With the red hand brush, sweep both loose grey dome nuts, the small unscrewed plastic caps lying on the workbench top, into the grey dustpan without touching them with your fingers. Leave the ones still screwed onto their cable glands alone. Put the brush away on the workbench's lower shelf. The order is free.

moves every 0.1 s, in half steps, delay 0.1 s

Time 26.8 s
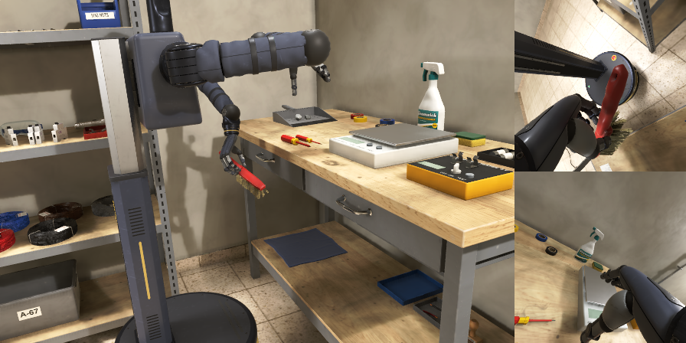C516 R546524602534594501594466502096t515488623i521606624m504606625r487607622l472604602e538493527 L477604637554584491578455544030t515476624i522431626m505432625r488442620l472436609e436513707

hold
hold
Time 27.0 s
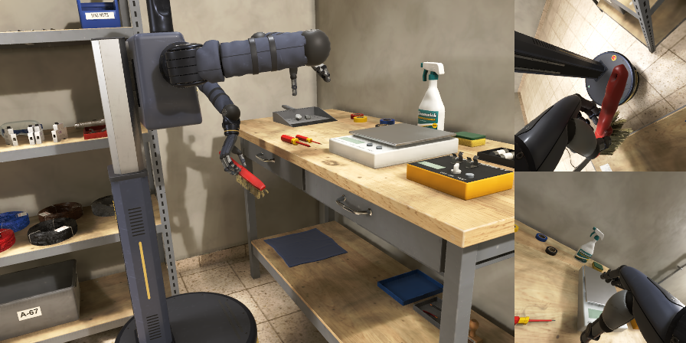C516 R546524602534594501594466502096t515488623i521606624m504606625r487607622l472604602e538493527 L478604637554584491578455544030t515476624i522431626m505432625r488442620l472436609e436513707

L498500499
L500504500
Re500500500 L500506500e502506501
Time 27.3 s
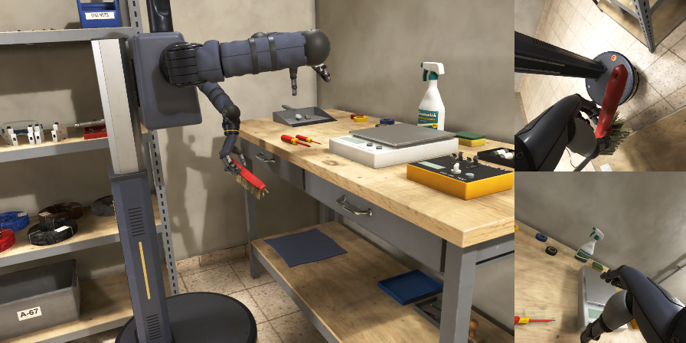C516 R546524602534594501594466502096t515488623i521606624m504606625r487607622l472604602e538493527 L478604637554584491578455544030t515476624i522431626m505432625r488442620l472436609e436513707

L500508500e503508499
R500498500e500502500 L498510499e497512501
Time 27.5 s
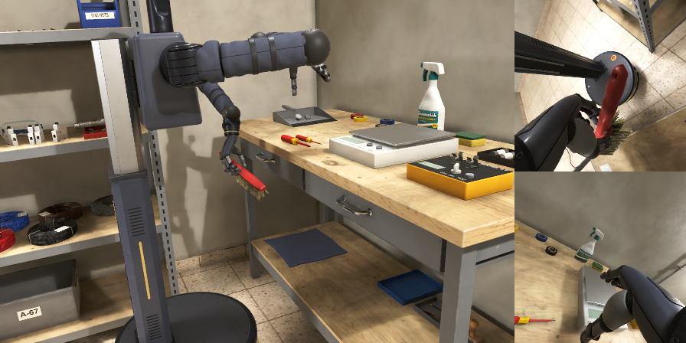C516 R546524602534594501594466502096t515488623i521606624m504606625r487607622l472604602e538493527 L478605637554584491578455544030t515476624i522431626m505432625r488442620l472436609e436514707

Re500500500 L498512499e497514501
Re498502499 L498516499e497516501
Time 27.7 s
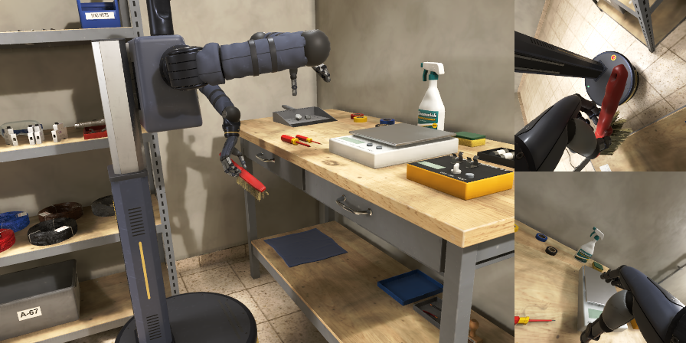C516 R546524602534594501594466502096t515488623i521606624m504606625r487607622l472604602e538493527 L478606637554584491578455544030t515476624i522431626m505432625r488442620l472436609e436515707

Re498504499 L500516500e499518502
L500518500t504461484i498529489e500520500
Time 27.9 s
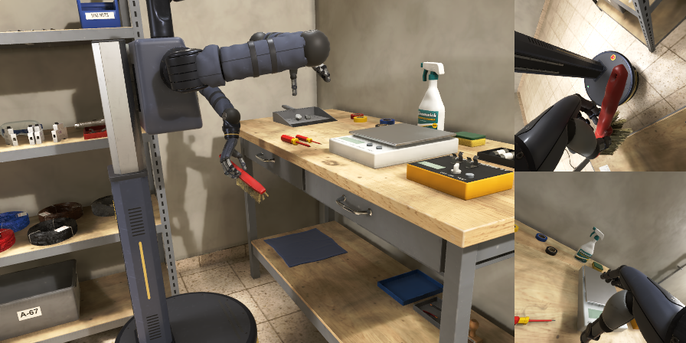C516 R546524602534594501594466502096t515488623i521606624m504606625r487607622l472604602e538493527 L477608637554584491578455544030t515476624i522431626m505432625r488442620l472436609e436517707

Re498504499 L500520500e497522501
Re498504499 L500522500e497524501
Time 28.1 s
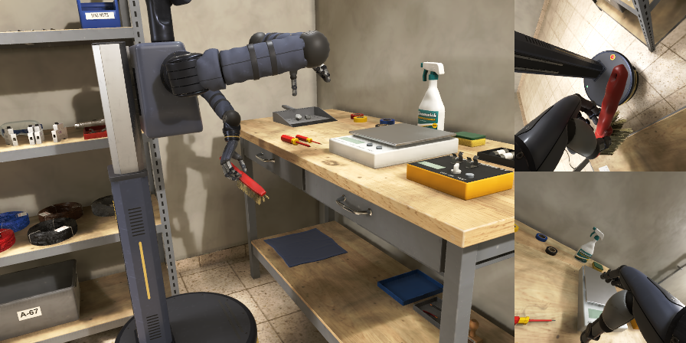C516 R546524602534594501594466503096t515488623i521606624m504606625r487607622l472604602e538494527 L478610637553584491578455544030t515476624i522431626m505432625r488442620l472436609e436519707

Re496506498 L497526501e497526501
R498498499e496508500 L498528499e499528502
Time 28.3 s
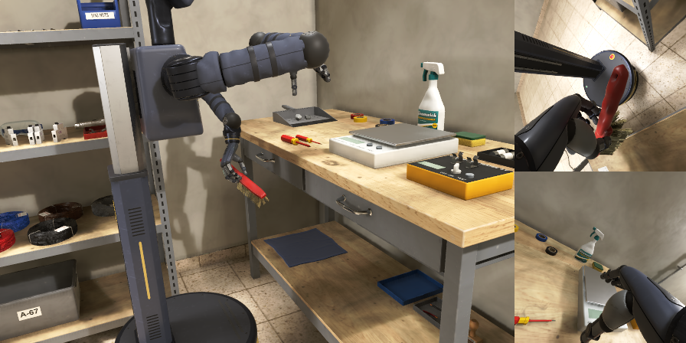C516 R546524602534594501594466502096t515488623i521606624m504606625r487607622l472604602e538494527 L478613637554584491578455544030t515476624i522431626m505432625r488442620l472436609e436522707

Re496508500 L500528500e499530502
Re496508500 L500530500e497532501
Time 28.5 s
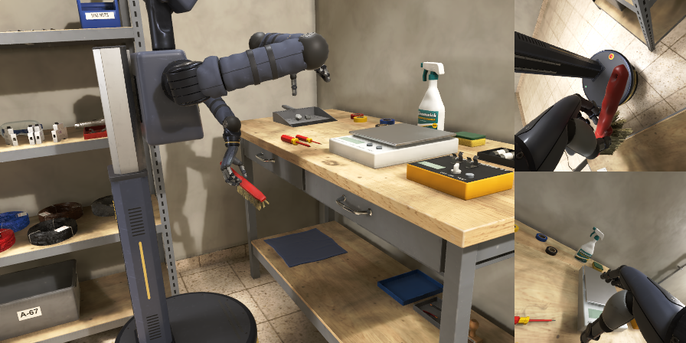C516 R546524602534594501594466502096t515488623i521606624m504606625r487607622l472604602e537495527 L477616637554584491578455544030t515476624i522431626m505432625r488442620l472436609e436525707

R500498500e494508499 L500532500e497534501
Re494510499 L498534499e500536500
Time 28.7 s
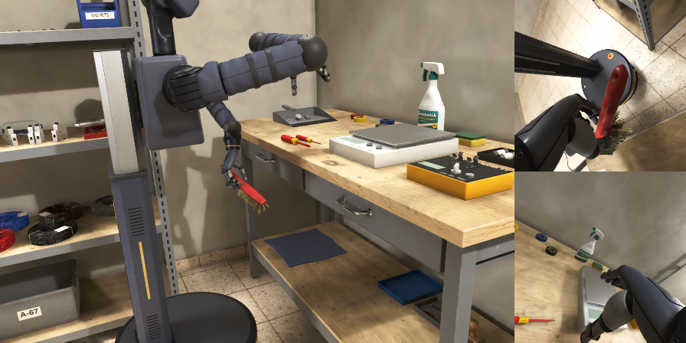C516 R546524602534594501594466502096t515488623i521606624m504606625r487607622l472604602e537496527 L478620637554584491578455544030t515476624i522431626m505432625r488442620l472436609e436529707

Re494512499 L498536499e498538499
Re494512499 L500536500e498538499
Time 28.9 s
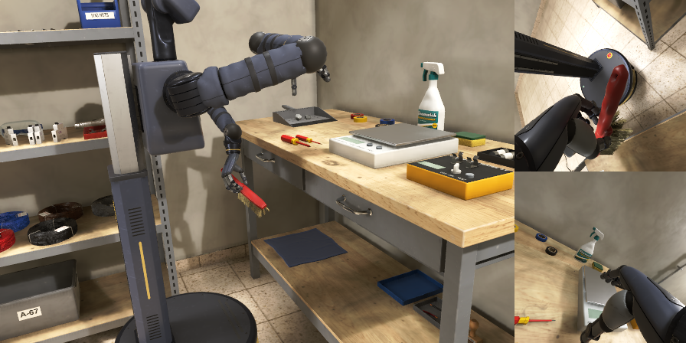C516 R546524602534594501594466502096t515488623i521606624m504606625r487607622l472604602e536497527 L477624637553584491578455544030t515476624i522431626m505432625r488442620l472436609e436533707

Re492514498 L500538500e500538500
Re491516500 L500540500t505460484m500515494e500540500
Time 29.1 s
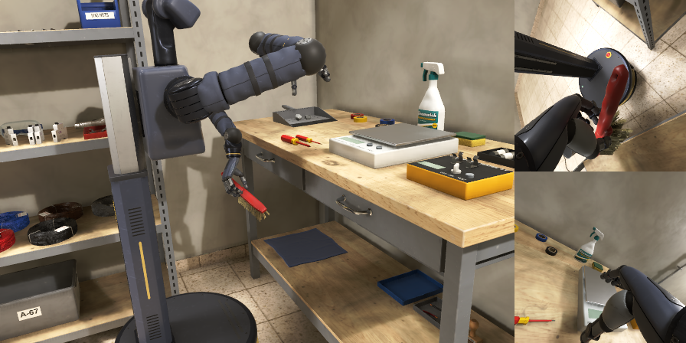C516 R546524602534594501594466502096t515488623i521606624m504606625r487607622l472604602e535499527 L477628637554584491578455544030t515476624i522431626m505432625r488442620l472436609e436537707

Re491516500 L498540499e497542501
Re491514500 L498540499e497542501
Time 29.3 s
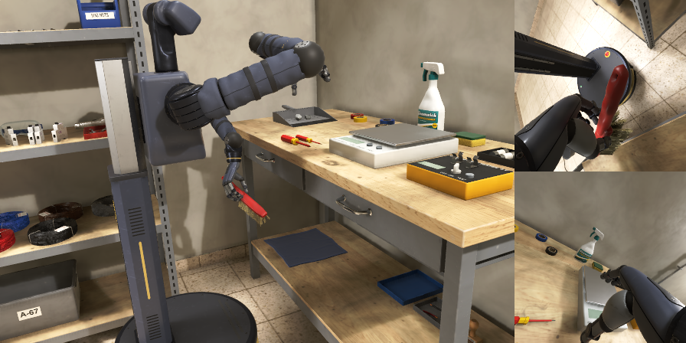C516 R546524602534594501594466502096t515488623i521606624m504606625r487607622l472604602e534500527 L478633637554584491578455544030t515476624i522431626m505432625r488442620l472436609e436542707

Re491514500 L500542500e500542500
Re491516500 L500544500e500542500
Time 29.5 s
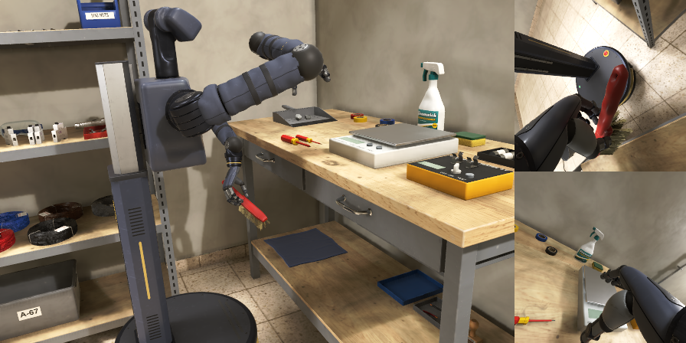C516 R546524602534594501594466502096t515488623i521606624m504606625r487607622l472604602e533502527 L477638637554584491578455544030t515476624i522431626m505432625r488442620l472436609e436547707

Re491516500 L498544499e500542500
Re489516499 L500540500e500540500
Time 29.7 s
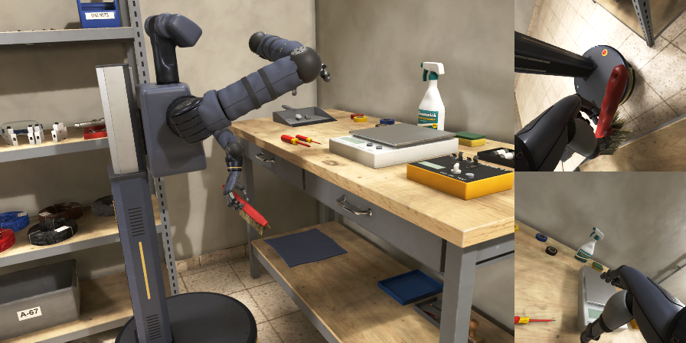C516 R546524602534594501594466503096t515488623i521606624m504606625r487607622l472604602e532504527 L477643637554584491578455544030t516476624i522431626m505432625r488442620l472436609e436551706

Re488518500 L500540500e500542500
Re488520500 L500540500e497542501
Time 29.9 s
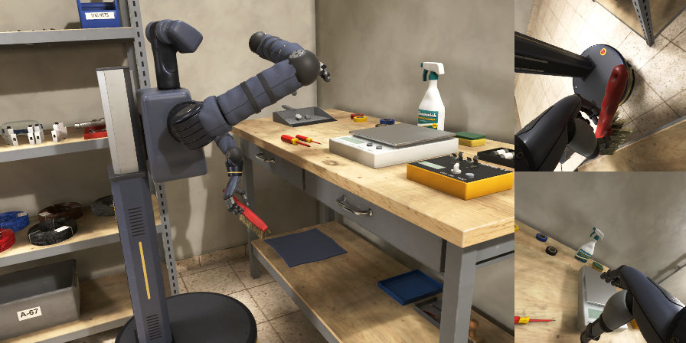C516 R546524602534594501594466503096t515488623i521606624m504606625r487607622l472604602e531506527 L477648637554584491578455544030t516476624i522431626m505432625r488442620l472436609e436556706

Re487520502 L498540499e497542501
Re487520502 L500540500e497542501
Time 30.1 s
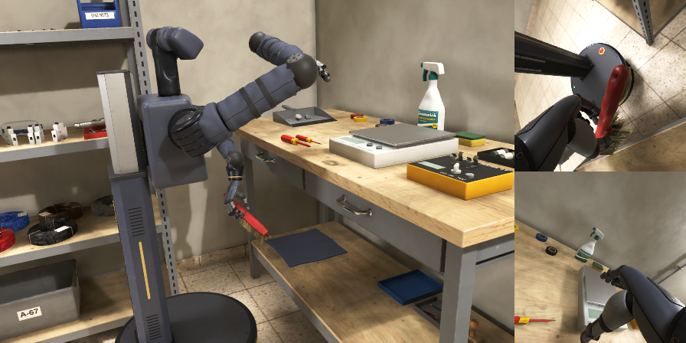C516 R546524602534594501594466502096t515488623i521606624m504606625r487607622l472604602e530508527 L478653637554584491578455544030t516476624i522431626m505432625r488442620l472436609e436561706

Re487520502 L500542500e500542500
Re489520503 L500542500e500542500
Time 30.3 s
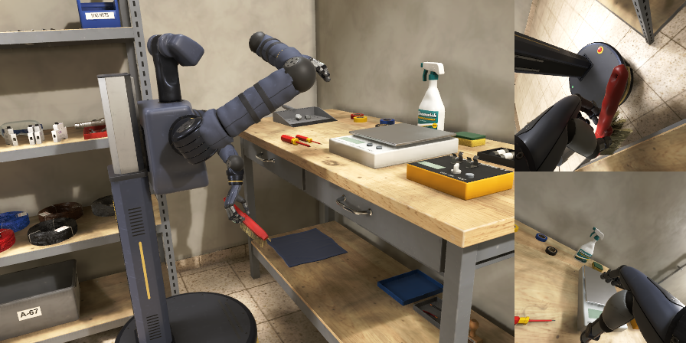C516 R546524602534594501594466502096t515488623i521606624m504606625r487607622l472604602e528510527 L478657637554584491578455544030t516476624i522431626m505432625r488442620l472436609e436566706

Re489520503 L500538500e497540501
Re488520505 L498534499e497538501
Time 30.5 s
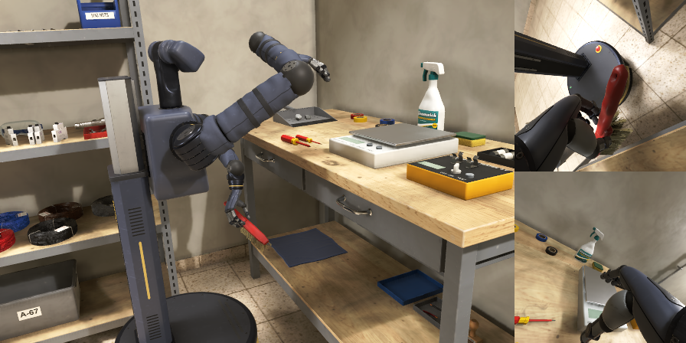C516 R546524602534594501594466502096t515488623i521606624m504606625r487607622l472604602e527512527 L478662637554584491578455544030t516476624i522431626m505432625r488442620l472436609e436570706

Re486520504 L498536499e499538502
Re486522504 L500540500e500540500
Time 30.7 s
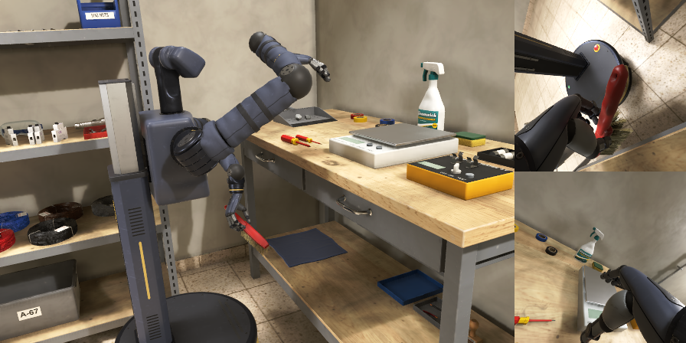C516 R546524602534594501594466502096t515488623i521606624m504606625r487607622l472604602e526514528 L478665637554584491578455544030t516476624i522431626m505432625r488442620l472436609e436575706

Re485522506 L500540500e497542501
Re485522506 L500540500e497542501
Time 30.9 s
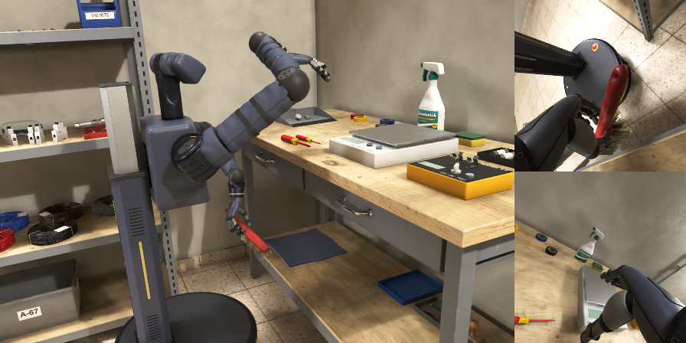C516 R546523602534594501594466502096t515488623i521606624m504606625r487607622l472604602e524517528 L477671637554584491578455544030t516476624i522431626m505432625r488442620l472436609e436579706

Re485522506 L500538500e497540501
Re486522508 L500538500e500540500
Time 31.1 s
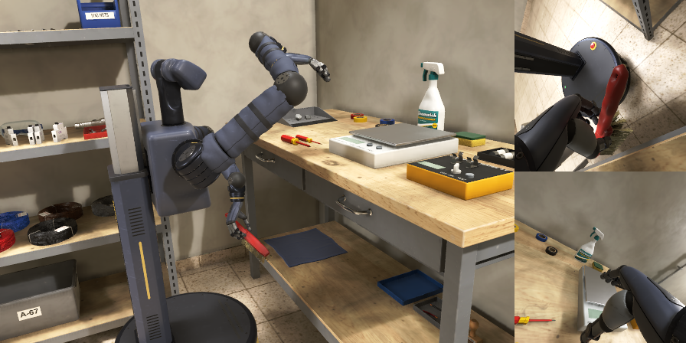C516 R546524602534594501594466503096t515488623i521606624m504606625r487607622l472604602e522519529 L477676637553584491578455544030t516476624i522431626m505432625r488442620l472436609e436584706

Re486522508 L498538499e500538500
Re485522507 L500536500e499538502
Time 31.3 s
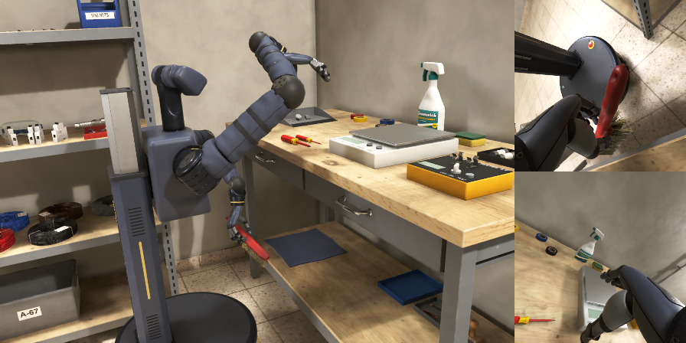C516 R546523602534594501594466502096t515488623i521606624m504606625r487607622l472604602e521522530 L478680637553584491578455544030t516476624i522431626m505432625r488442620l472436609e436588706

Re484522509 L500534500e497538501
Re484524509 L498534499e497538501
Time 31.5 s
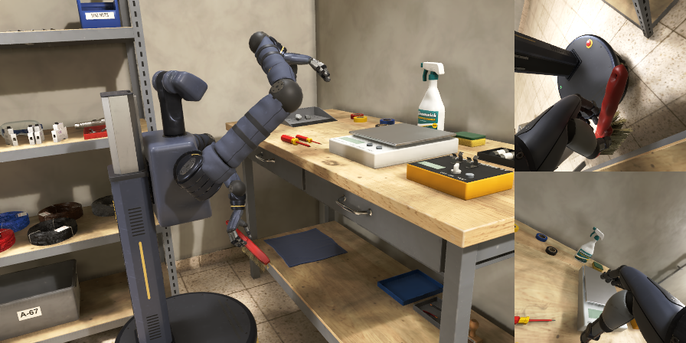C516 R546524602534594501594466502096t515488623i521606624m504606625r487607622l472604602e519524531 L478684637554584491578455544030t516476624i522431626m505432625r488442620l472436609e436593706

Re483522511 L498532499e497538501
Re484522509 L500530500t506460483e496536503
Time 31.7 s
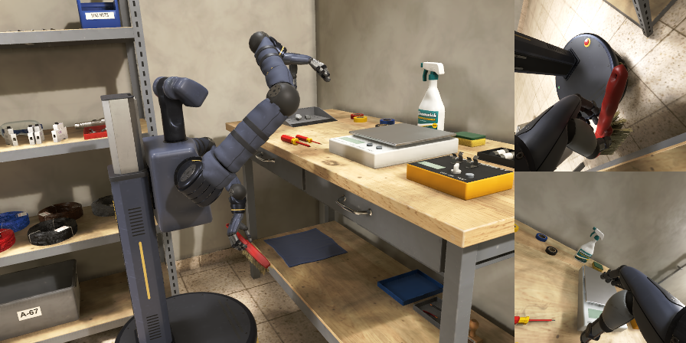C516 R546524602534594501594466502096t515488623i521606624m504606625r487607622l472604602e517527532 L478688637554584491578455544030t516476624i522431626m505432625r488442620l472436609e436597707

Re485518507 L500528500e497532501
Re486516508 L500526500e499528502
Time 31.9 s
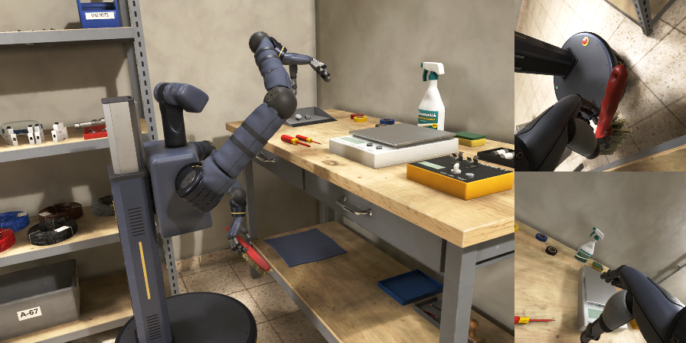C516 R546524602534594501594466502096t515488623i521606624m504606625r487607622l472604602e515529533 L478692637554584491578455544030t516476624i522431626m505432625r488442620l472436609e436601707

Re487516507 L500526500e500526500
R500502500e489514508 L500524500e500524500
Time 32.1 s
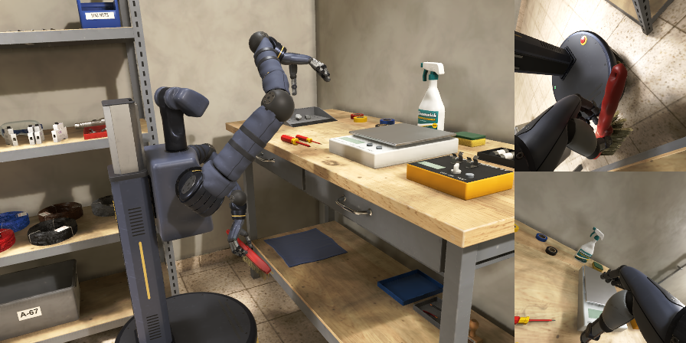C516 R546523602534594501594466502096t515488623i521606624m504606625r487607622l472604602e513531534 L478695637554584491578455544030t517476624i522431626m505432625r488442620l472436609e436604707

Re490514506 L500520500e497522501
Re490512506 L498518499e497520501
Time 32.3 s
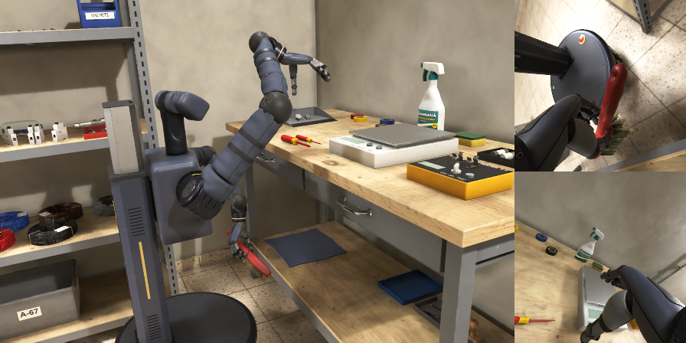C516 R546524602534594501594466502096t515488623i521606624m504606625r487607622l472604602e512532535 L478698637554584491578455544030t517476624i522431626m505432625r488442620l472436609e436607707

Re490510506 L498516499e500516500
L500514500e500514500
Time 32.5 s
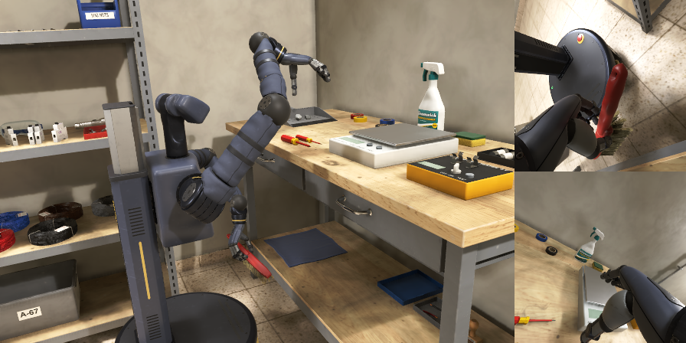C516 R546524602534594501594466502096t515488623i521606624m504606625r487607622l472604602e511534536 L478700637554584491578455544030t517476624i522431626m505432625r488442620l472436609e436609707

L500512500e497514501
L499510502
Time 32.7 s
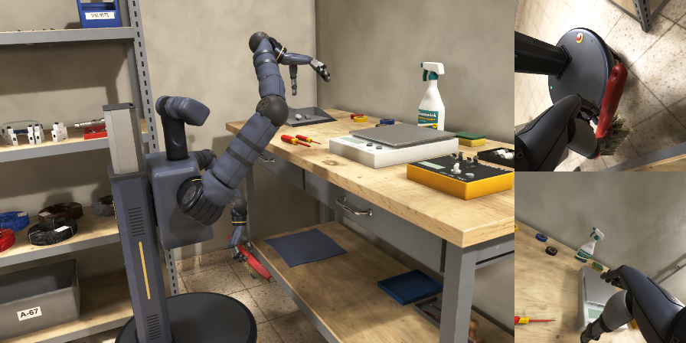C516 R546524602534594501594466502096t515488623i521606624m504606625r487607622l472604602e510535536 L478702637554584491578455544030t517476624i522431626m505432625r488442620l472436609e436611707

Re496504503 L499508502e500506500
L500506500e500506500
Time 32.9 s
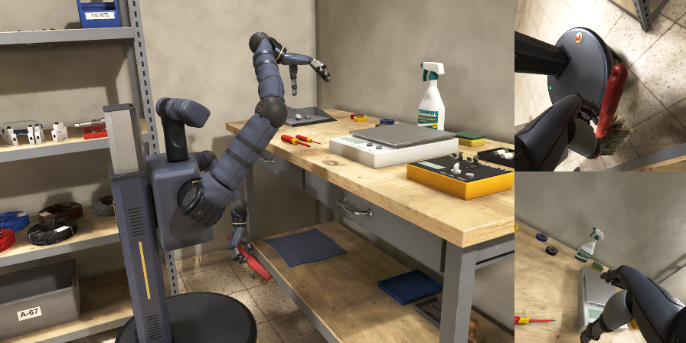C516 R546524602534594501594466502096t515488623i521606624m504606625r487607622l472604602e509535537 L477703637554584491578455544030t517476624i522431626m505432625r488442620l472436609e436612707

hold
hold
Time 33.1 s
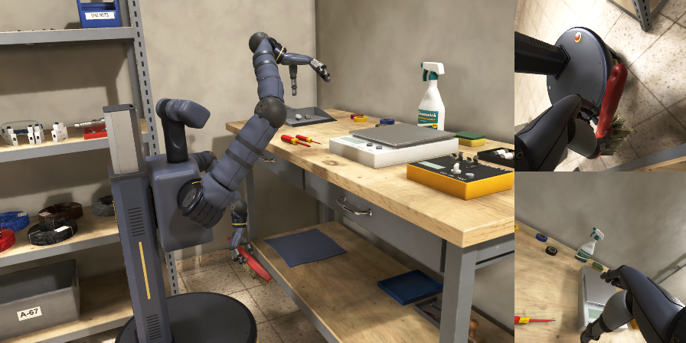C516 R546524602534594501594466502096t515488623i521606624m504606625r487607622l472604602e509536537 L478704637554584491578455544030t517476624i522431626m505432625r488442620l472436609e436613707

hold
Lt504460483m500514494
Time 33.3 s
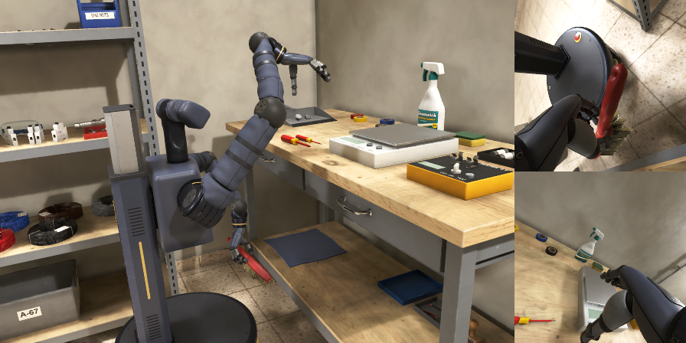C516 R546524602534594501594466502096t515488623i521606624m504606625r487607622l472604602e509536537 L478704637554584491578455544030t517476624i522431626m505432625r488442620l472436609e436613707

hold
hold
L522504498494496499500
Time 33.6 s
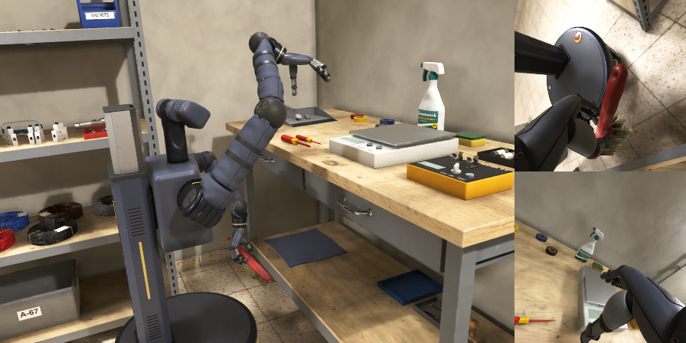C516 R546524602534594501594466502096t515488623i521606624m504606625r487607622l472604602e509536537 L478704637554584491578455544030t516476624i522431626m505432625r488442620l472436609e436613707

L550512496488494498500
L583520495482490499500
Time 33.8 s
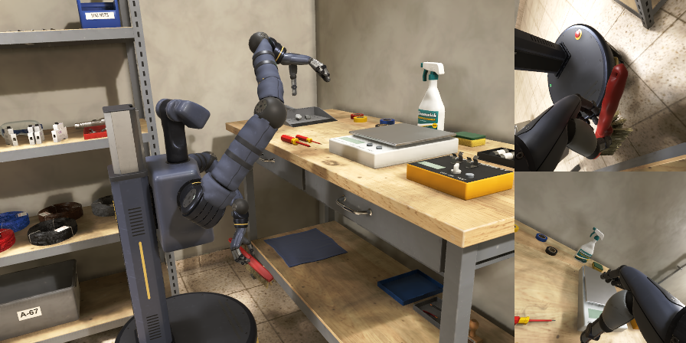C516 R546524602534594501594466502096t515488623i521606624m504606625r487607622l472604602e509536537 L481704637554584490576456547030t516476624i522431626m505432625r488442620l472436609e436613706

L603524495475486500500
L616524497473486499500
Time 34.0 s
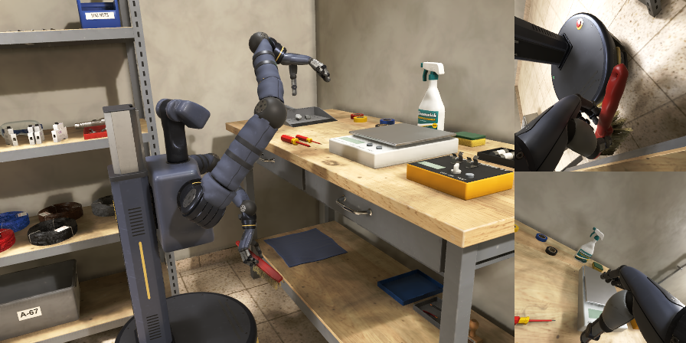C516 R546524602534594501594466502096t515488623i521606624m504606625r487607622l472604602e509536537 L491707636554583486574460554030t516476624i522431626m505432625r488442620l472436609e440615705

L618524501476488498500
L619522504479488497500
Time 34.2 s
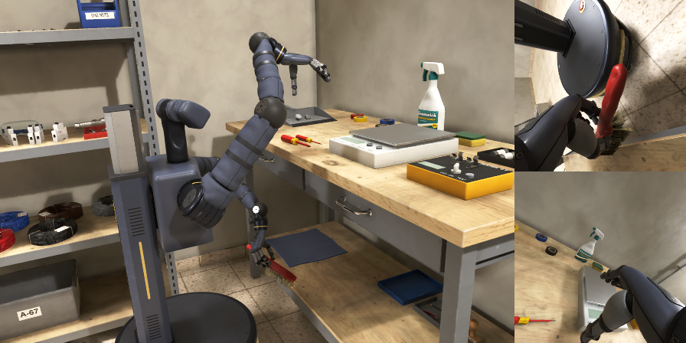C516 R546524602534594501594466502096t515488623i521606624m504606625r487607622l472604602e509536537 L504710636555581480571466561030t516476624i522431626m505432625r488442620l472436609e445619702

L619520508479488497500
L618518510480490498500
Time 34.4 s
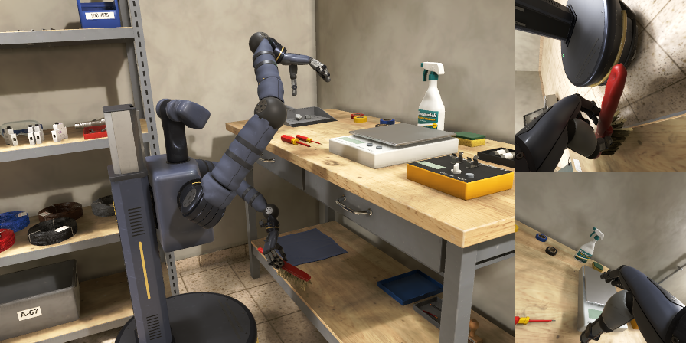C516 R546524602534594501594466502096t515488623i521606624m504606625r487607622l472604602e509536537 L518712636557579476568471567030t516476624i522431626m505432625r488442620l472436609e450624698

L615518511480490498500
L602526510483490498500
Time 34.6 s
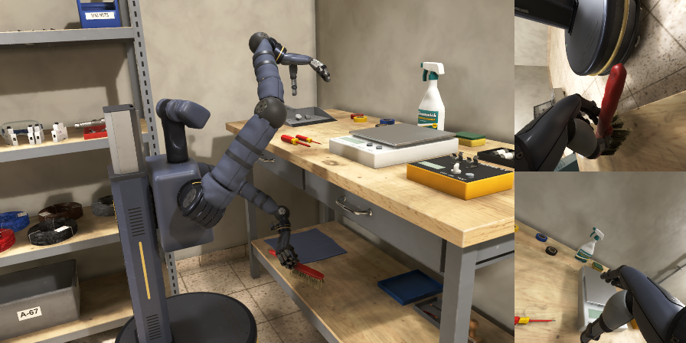C516 R546524602534594501594466502096t515488623i521606624m504606625r487607622l472604602e509536537 L531714637557577472566476571030t516476624i522431626m505432625r488442620l472436609e456630692

L582536508488492498500
R498500499 L547540505494496499500
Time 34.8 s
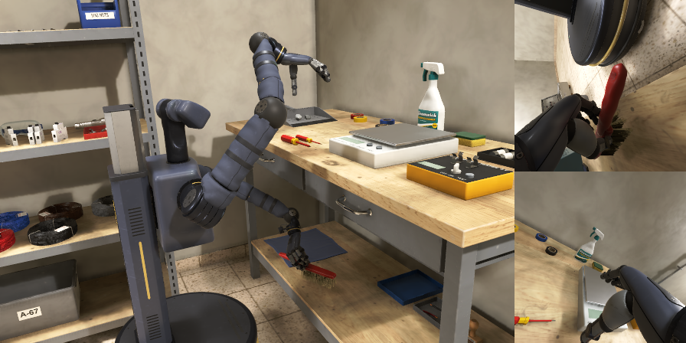C516 R546524602534594501594466502096t515488623i521606624m504606625r487607622l472604602e509536537 L542718638559575469563481575030t516476624i522431626m505432625r488442620l472436609e463635684

L517540502
L503536504501498498500
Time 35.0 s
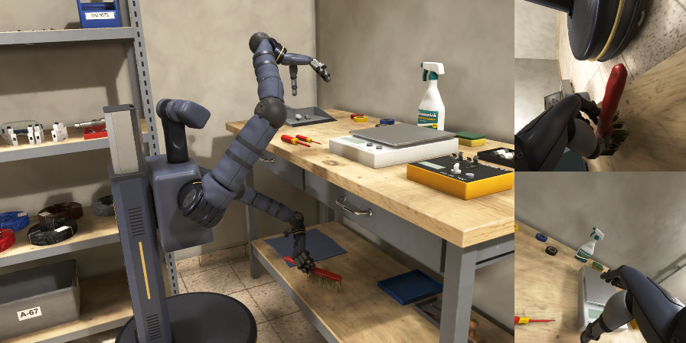C516 R546524602534594501594466502096t515488623i521606624m504606625r487607622l472604602e509536537 L546722638559574468563483576030t516476624i522431626m505432625r488442620l472436609e467639676

L499532502t502469490i498523492m500511496
L499520502t501489498i499508498m500504499
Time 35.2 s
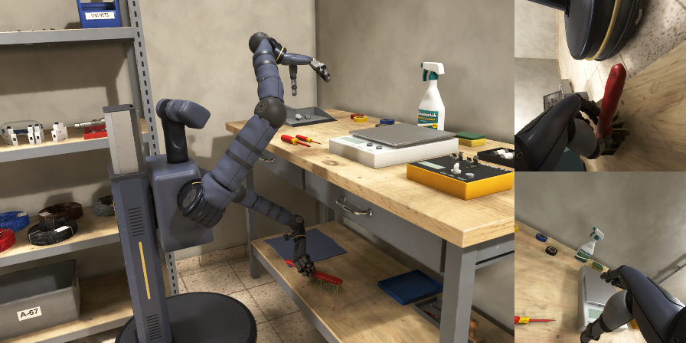C516 R546524602534594501594466502096t515488623i521606624m504606625r487607622l472604602e509536537 L546726639560574469562482576030t516476624i522431626m505432625r488442620l472436609e469642673

Lt500501500i500499500m500499500r500499500l500499500
Lt500502500i500498500m500498500r500498500l500497500
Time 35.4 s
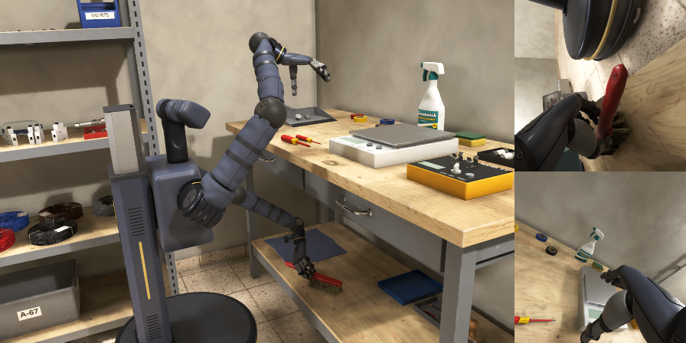C516 R546524602534594501594466502096t515488623i521606624m504606625r487607622l472604602e509536537 L546728639560574469562482576031t517478625i522431626m505432625r488442620l472436609e469643671

Lt500502500i500497500m500496500r500496500l500496500
Lt500503500i500496500m500496500r500495500l500495500
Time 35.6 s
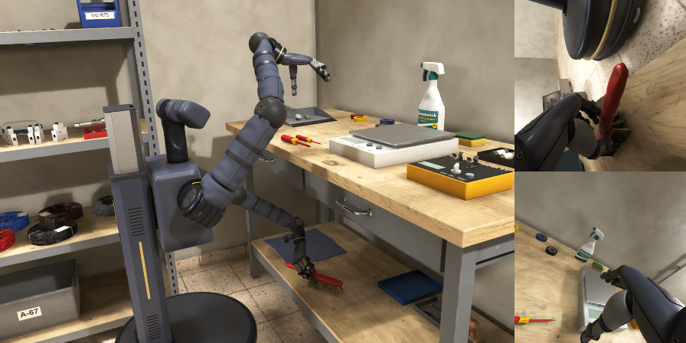C516 R546524602534594501594466502096t515488623i521606624m504606625r487607622l472604602e509536537 L546728639560574469562482576035t517479625i522429626m505430625r488441620l472434609e469643671

Lt499510499i500490499m500489500r500486501l500485500
Lt499513499i499488499m499486500r500479502l499481500
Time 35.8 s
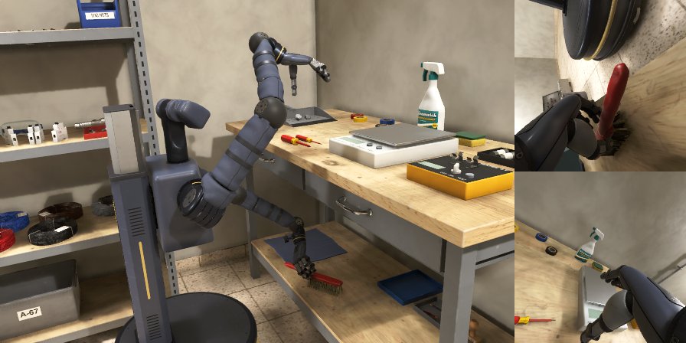C516 R546524602534594501594466502096t515488623i521606624m504606625r487607622l472604602e509536537 L546728639560574469562482576039t517481625i522426626m505427625r488437620l472431609e469643671

Lt499509500m499491500l501485500
Lr500488500l501493499
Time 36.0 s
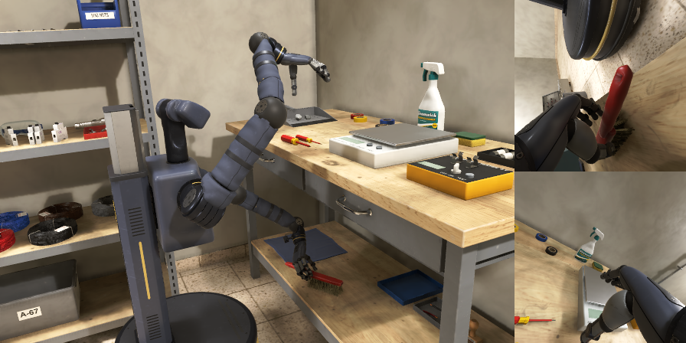C516 R546524602534594501594466502096t515488623i521606624m504606625r487607622l472604602e509536537 L546728639560574469562482576057t516490624i522418625m504417625r488423622l471417610e469643671

Li500499500
hold
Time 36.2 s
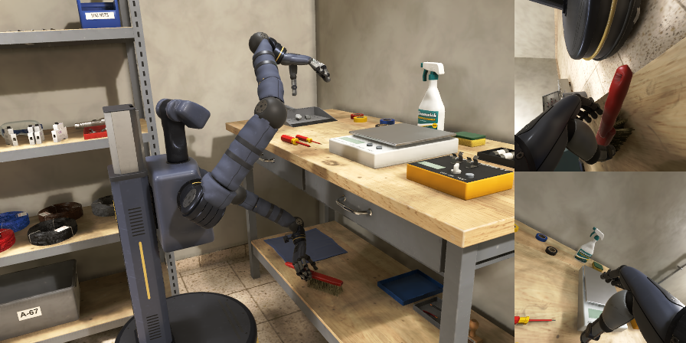C516 R546524602534594501594466502096t515488623i521606624m504606625r487607622l472604602e509536537 L546728639560574469562482576061t515492624i521415625m504416625r488417622l473413609e469643671

Lt500499500
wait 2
L500478500t499500500m500499500r500499500
